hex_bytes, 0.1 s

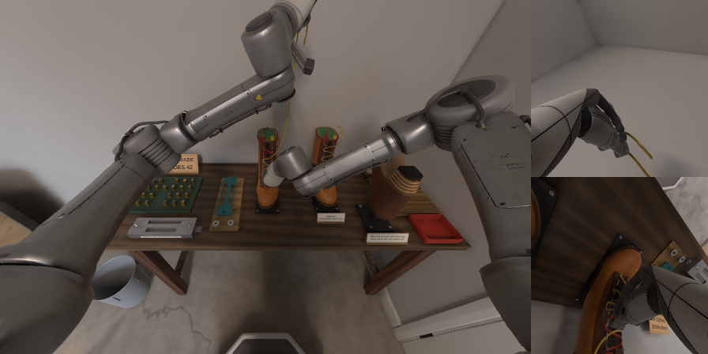R 27 457 555, -12 27 95, -39 87 -30, 0, tips 19 46 123, 19 60 125, 7 49 67, -11 47 60. L 100 -6 601, 18 23 96, -42 90 -13, 0, tips 17 -39 126, 21 -52 122, 7 -49 67, -12 -47 60. Base. Head 0 42. Camera 616, 0 67 74, 100 0 0

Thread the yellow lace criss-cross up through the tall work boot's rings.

800800800800800800FFF800800800800800800800800800800800800800800800800800800FFF800800800800800800800800800800800800800800800800800
